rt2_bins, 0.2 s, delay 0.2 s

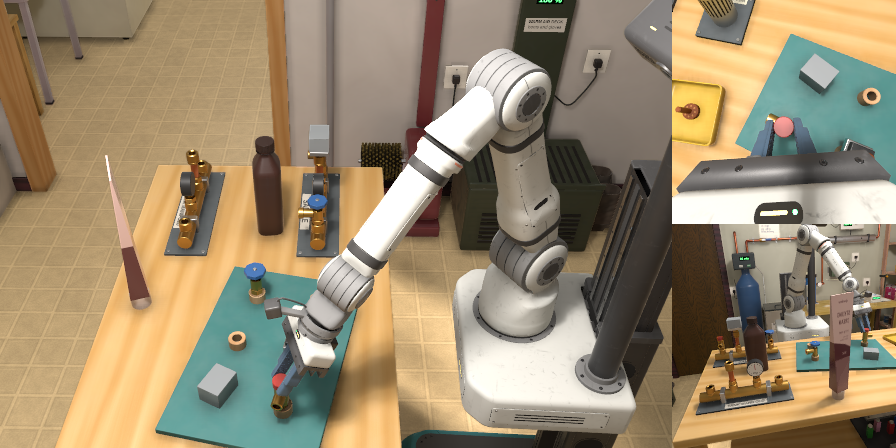R 496 270 97, 45 17 -87, 35 -94 0, 27. Base. Camera 371 989 1035, 4 -77 -64, -100 -6 0

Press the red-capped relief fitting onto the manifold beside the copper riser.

0 136 101 146 128 128 116 255 128 128 128
